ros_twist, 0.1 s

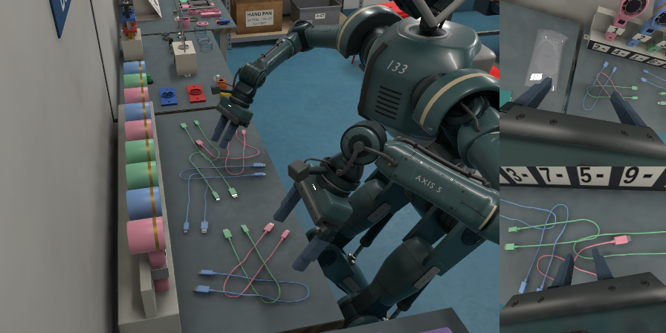R 459 -264 47, 52 21 -83, 35 -94 -1, 35. L 432 348 220, 52 -1 -85, 0 -100 1, 110. Base. Camera 627 926 791, -17 -80 -57, -98 22 -1

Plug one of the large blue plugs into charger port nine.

right_twist: {linear: {x: -0.047, y: 0.042, z: 0.012}, angular: {x: 0.00, y: -0.03, z: 1.13}}
right_gripper: {position: 0.035}
left_twist: {linear: {x: 0.000, y: 0.000, z: 0.000}, angular: {x: 0.00, y: 0.00, z: 0.00}}
left_gripper: {position: 0.110}
cmd_vel: {linear: {x: 0.000, y: 0.000}, angular: {z: 0.00}}
